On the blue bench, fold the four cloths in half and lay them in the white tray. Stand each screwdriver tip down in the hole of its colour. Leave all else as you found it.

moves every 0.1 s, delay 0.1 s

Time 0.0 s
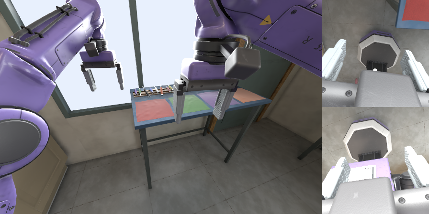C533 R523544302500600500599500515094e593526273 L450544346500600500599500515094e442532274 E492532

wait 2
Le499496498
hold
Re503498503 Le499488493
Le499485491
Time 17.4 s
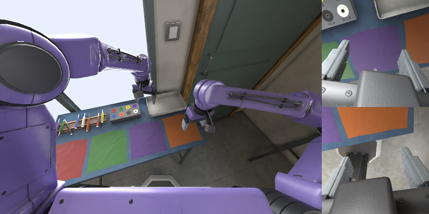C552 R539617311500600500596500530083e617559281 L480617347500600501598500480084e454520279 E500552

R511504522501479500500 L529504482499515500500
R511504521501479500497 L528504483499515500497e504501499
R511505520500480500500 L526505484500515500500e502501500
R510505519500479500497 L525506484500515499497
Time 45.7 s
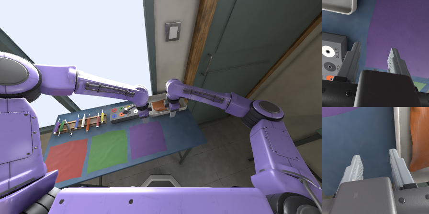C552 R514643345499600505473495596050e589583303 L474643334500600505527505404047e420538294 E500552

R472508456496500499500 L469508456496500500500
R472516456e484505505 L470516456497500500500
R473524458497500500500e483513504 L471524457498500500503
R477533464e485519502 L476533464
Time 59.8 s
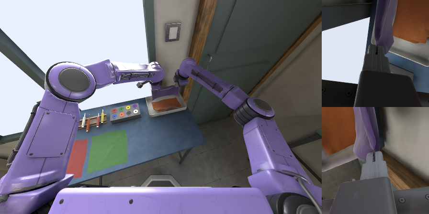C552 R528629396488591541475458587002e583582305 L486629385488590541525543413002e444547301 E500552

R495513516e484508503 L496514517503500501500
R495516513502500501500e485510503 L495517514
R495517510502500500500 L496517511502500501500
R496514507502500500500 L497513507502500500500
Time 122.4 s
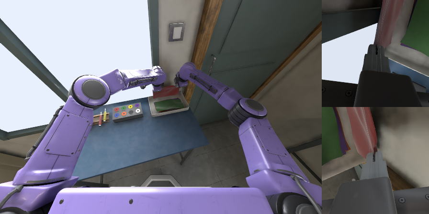C552 R530636403489588545477453585002e579584306 L489636392489588545522547414002e448559304 E500552

hold
hold
hold
hold
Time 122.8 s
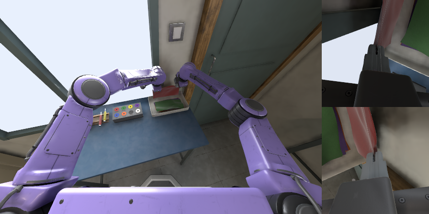C552 R530636403489588545477453585002e579584306 L489636392489588545522547414002e448559304 E500552

hold
R501502499 L500503499
R501506497 L500506498501500501500
R502510495501500501500 L501510495e499503501
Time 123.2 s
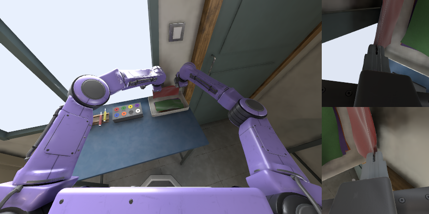C552 R530636403488588546478453585002e579584306 L489637392489588545522547414002e448559304 E500552

R502513493502500501500 L502512493502500501500
R503513491503500501500e516509494 L502513490
R503512488503500500500e518510492 L502512488503500501500
R504510486504500501500 L503510486504500501500
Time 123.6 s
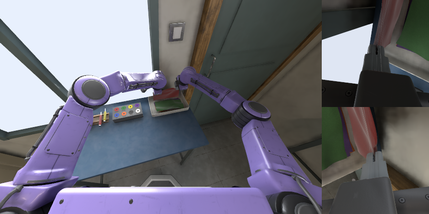C552 R531641400488587548478451584002e583586305 L490641390488587547521549415002e448559304 E500552

R504509484504500501500 L504509484505500501500
R505510484505500501500 L504509484505500501500
R504510485505500501500 L504510484505500501500
R504511486505500501500 L503511485505499502500
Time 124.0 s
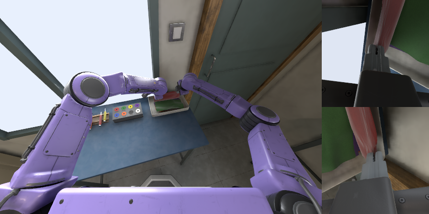C552 R532644395487584552479446581002e590589301 L491644385487584552521554418002e449555303 E500552

R504511486505500501500 L503511486505499502500
R504512486505500501500 L503512486505500502500
R504511486506500502500 L503511486506500501500
R503512486506500502500 L503512486506500501500e513497496
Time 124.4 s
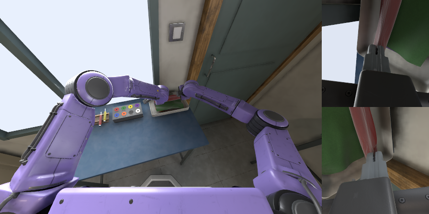C552 R533648390485581557480441578002e597591298 L492648380485581557520559422002e453553302 E500552

R503513486507500502500 L503512486507500502500e513499496
R504512487507500501500 L503512487507500502500e509503499
R504511488508500501500e513512487 L503511487507500502500e506506501
R503510488507500502500 L503510488507499502500e503508502
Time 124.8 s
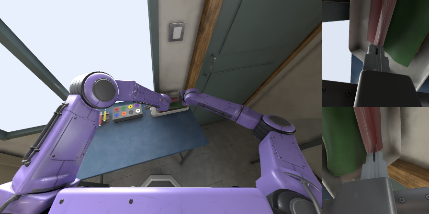C552 R535653385483575564481434573002e602593294 L494653375484575564519566427002e457552301 E500552

R503510488507500502500 L503509487507500502500e504507501
R503507489506500501500 L503508488506500502500e504505500
R504506489505500501500 L503506489505500501500e504506501
R503504490504500501500 L502504490504500501500e501506502
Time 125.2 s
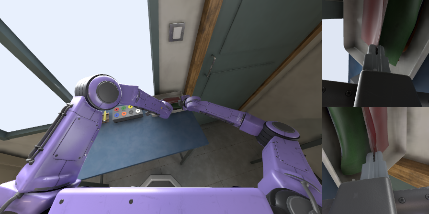C552 R536656381482570570482428567002e607597289 L495656371482570570517572433002e458554301 E500552

R502503491 L502503491e497504502
R501502493502500500500 L501502493502500501500e495505503
R501501495 L500501494e494505503
L500500497
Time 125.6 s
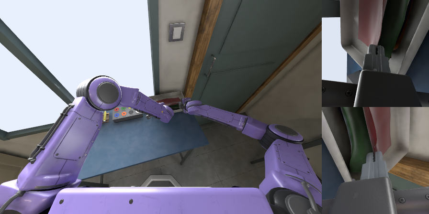C552 R537657378481567572483426565002e609598287 L496657368481567572517574435002e458556302 E500552

R501500499
hold
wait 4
R500500500500500500513 L500500500500500500513
hold
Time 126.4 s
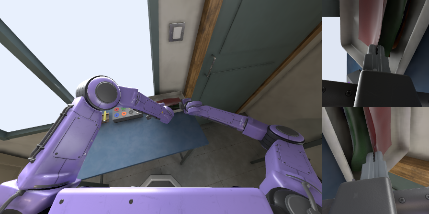C552 R537657378481567572483426565002e610598286 L496657367481567572516574435002e457557302 E500552

hold
hold
R500499499 L500499499
R500498498 L500499498
R501497497 L501497496
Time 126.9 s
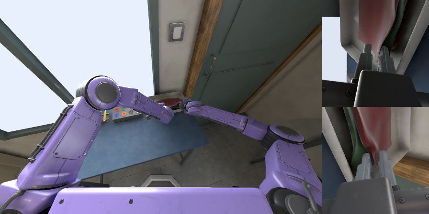C552 R537657378481567572483426565015e610598286 L496657367481567572516574435015e457557302 E500552

R501496495 L501496494
R502494493 L502494493
R502493491499500500500 L502492492499500500500
R502491490498500500503 L503491491498500499503
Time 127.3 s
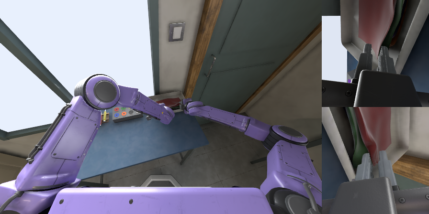C552 R537655376481567572483426565015e611598285 L496655365481567572516574435015e457555302 E500552

R502490490496500499500 L503489489496500499500
R503488489494500499504 L503488489494500498503
R502487489492500498500 L502487489492500498500
R501485490489500497508 L500485490489499498509e482488499
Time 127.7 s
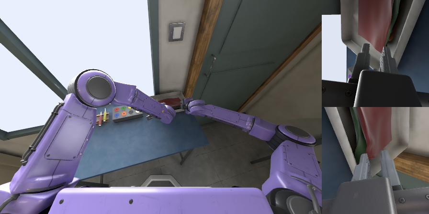C552 R538651372482571568482429569022e613595284 L497651361483571568517571431021e456551301 E500552

R499484490485500496500 L499484490485499497500e475489500
R498482490483500496507 L497482491483500496507
R496481490482500495500 L496482491482500495500
R495482491483500496503 L496482492484500495503
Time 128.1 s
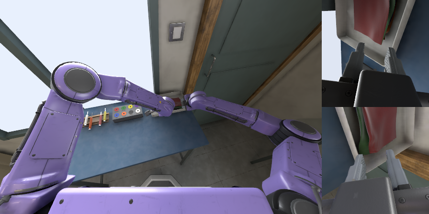C552 R538646368485582555479443579037e612590287 L497645358485582555520557420037e448547300 E500552

R495485493486500496500 L497484494487500496500
R496489496490500498500e491494509 L497489496491501498500
R498494498 L498494497495501499500
hold
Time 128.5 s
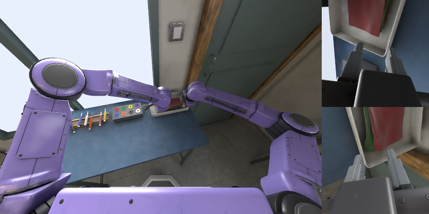C552 R537640366489590542477457587040e609585291 L496640356490590542522543413040e440545300 E500552

L500500499499500500500
L500500500
hold
hold
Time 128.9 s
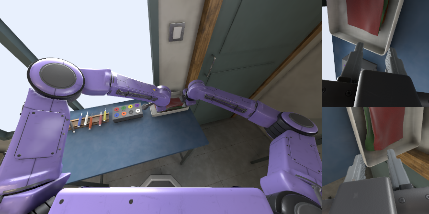C552 R537640366489591541477458588040e608585291 L496640355490591541522542412040e439545300 E500552

R500499500
hold
Re500503500 Le499503499
Re500506500 L500499500e498505498
Re500508501 Le497507497
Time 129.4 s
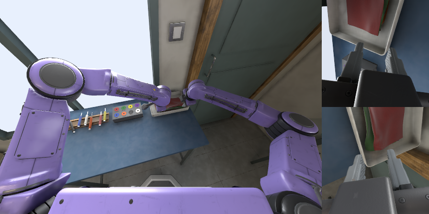C552 R537639366489591541477458588040e608584291 L496639355490591541522542412040e439544300 E500552

R500499500e500509501 Le496508497
Re500511501 Le496510496
Re500512501 Le496512495
R500499500e500513501 Le496513494
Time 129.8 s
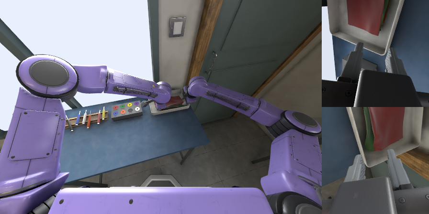C552 R537634366489591541477458588040e609582291 L496634355490591541522542412040e437541299 E500552

Re500514501 Le495514494
Re499515501 Le495514494
Re499515501 Le496515494
Re499515501 Le496515494
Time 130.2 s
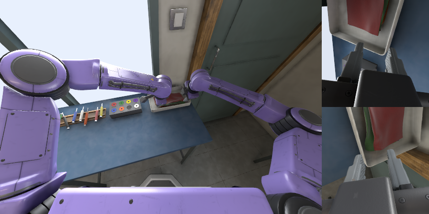C552 R537625366489591541477458588040e609578292 L496625356490591541522542412040e436538297 E500552

Re499514501 Le497515494
Re499513501 Le497515494
Re498513501 Le497516494
Re498515501 Le497517494
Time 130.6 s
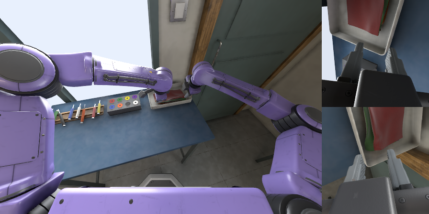C552 R537616366489591541477458588040e609575292 L496616355490591541522542412040e434534294 E500552

R500500500e498514501 L500500500e498515495
Re498511501 L500501500e499513496
Re498508501 Le499510497
R500501499
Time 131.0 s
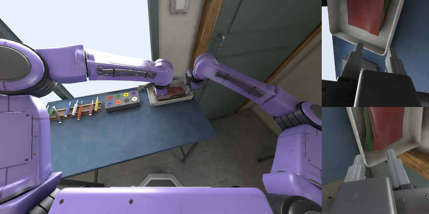C552 R537609366489591541477458588040e608572292 L496609356490591541522542412040e433532292 E500552

Re499504501 Le500505498
hold
hold
hold
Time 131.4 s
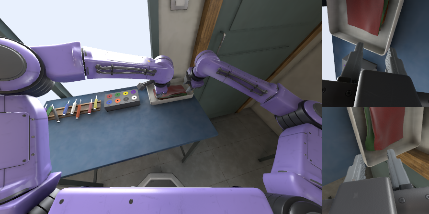C552 R537606366489591541477458588040e608571292 L496606355490591541522542412040e433531292 E500552

hold
R497500500500500500503 L489499497500497500500
R494499499499500501506 L478497495499494499500
R490498499498500502500 L463493492497490498500e473493489
R488498498497500503504 L453492490496488497497e466493487
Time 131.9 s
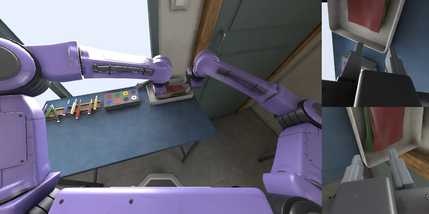C552 R536606366489591541477458588046e607571293 L493606355489591540525542413040e431530290 E500552

R486498498497500503500 L445491488496485497500e461493483
R484497498497500503504 L442491487495484498500e460494480
R483497498496500504500 L441492487495484498500e461496478
R483498498496501504505 L440492488495484498500e461499477
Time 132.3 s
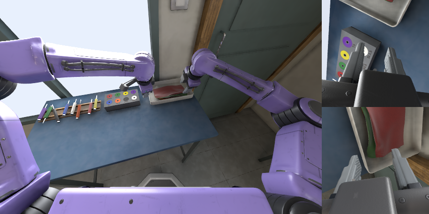C552 R532606365486592537479460589054e605570294 L475603351486593534540537416037e418528284 E500552

R482499498496500504500 L439494489495484497500
R482499498497500504504 L439496489495484498497
R481499497497500504500 L439498490495483498500
R481499497496500504504 L439499490494483498500e468508478
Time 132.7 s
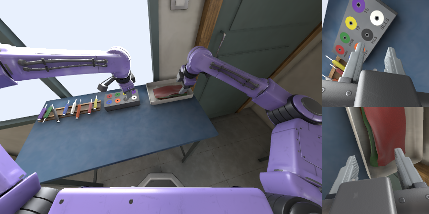C552 R525605365481593533481464591063e601570297 L454600347484595526557531424034e404528276 E500552

R479500497495500505500 L438500491494483497500e467512478
R477500497495500505505 L436501491494482497500e468514478
R475501497495500506500 L433502492495482497500e471514478
R474500496495500506504 L433502492495482497496e474515479
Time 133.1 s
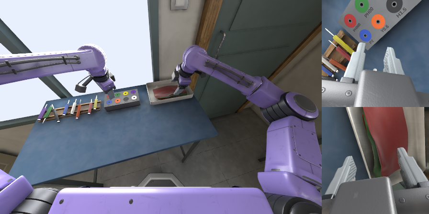C552 R518605363476593528483468593072e597569299 L432600343484597517573524436034e392532267 E500552

R473501496495500506500 L433502492495482497500e477515480
R473501496495500505504 L432502493494482498500e480516482
R473501497495500505500 L432503493494482498500
R472501497495500505505e483505507 L434503494494482498500
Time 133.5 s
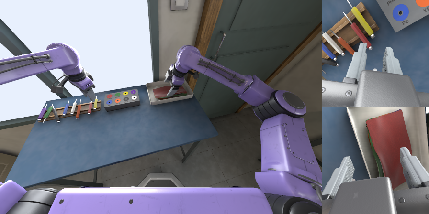C552 R509605362470593522485473595080e592570302 L409601340485599508586517452030e383537260 E500552

R473501497495500506500e483505507 L436503494495482497500
R473501496495500506504e484505506 L438503494495482497497
R475500497495500506500e484504506 L441504494495482497500
R476500497495500506504e485504505 L444504495495482498500
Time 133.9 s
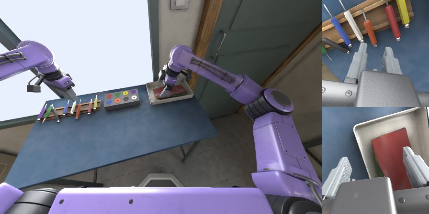C552 R499605361464592516487478597089e586571304 L386602338489599498595510471027e379542256 E500552

R478501497495500505500e486504504 L448505495494482498500
R480502497495500505500e488505503 L452505496494482498500
R481500498496500505500 L457504497495484498500
R484501498496500504500 L460506498497486498497
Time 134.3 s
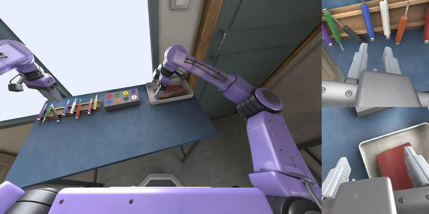C552 R491605360458590510488484598093e580572306 L368603336494599490600505492027e379544258 E500552

R485501498497500504500 L464509498497489499500
R487501498497501503500 L466513498497490499500
R487501498498501503500 L469516499497491499500
R488502498498500503500 L471518499498491499500
